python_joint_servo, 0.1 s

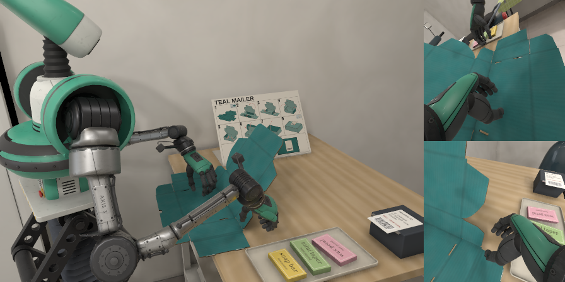R joints -11 23 22 117 47 -77 24, 399 -318 61, -1 54 -84, 93 -30 -20, 44, tips 15 17 124, 21 76 126, 4 76 125, -13 77 122, -28 79 109. L joints 34 24 -52 101 56 -68 -26, 400 -36 38, -1 -1 -100, -21 98 0, 39, tips 16 -20 124, 21 -74 125, 4 -75 125, -13 -77 122, -27 -79 109. Torso joints 317. Base. Camera -180 -964 624, 54 77 -35, 81 -59 -5
right.servo_j([-0.200, 0.399, 0.389, 2.049, 0.827, -1.348, 0.418])
right.gripper.move(0.044)
right.move_thumb(0.015, 0.017, 0.124)
right.move_index(0.021, 0.076, 0.126)
right.move_middle(0.004, 0.076, 0.125)
right.move_ring(-0.013, 0.077, 0.122)
right.move_little(-0.028, 0.079, 0.109)
left.servo_j([0.593, 0.424, -0.904, 1.771, 0.971, -1.179, -0.456])
left.gripper.move(0.039)
left.move_thumb(0.016, -0.020, 0.124)
left.move_index(0.021, -0.074, 0.125)
left.move_middle(0.004, -0.075, 0.125)
left.move_ring(-0.013, -0.077, 0.122)
left.move_little(-0.027, -0.079, 0.109)
torso.move(0.317)
base.move(0.000, 0.000, 0.000)

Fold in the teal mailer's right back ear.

right.servo_j([-0.200, 0.399, 0.390, 2.048, 0.829, -1.351, 0.419])
right.gripper.move(0.043)
right.move_thumb(0.015, 0.018, 0.124)
right.move_ring(-0.013, 0.076, 0.122)
left.servo_j([0.694, 0.401, -0.911, 1.595, 1.223, -1.260, -0.846])
left.gripper.move(0.043)
left.move_thumb(0.015, -0.017, 0.124)
left.move_index(0.021, -0.076, 0.125)
left.move_middle(0.004, -0.076, 0.125)
left.move_ring(-0.013, -0.077, 0.121)
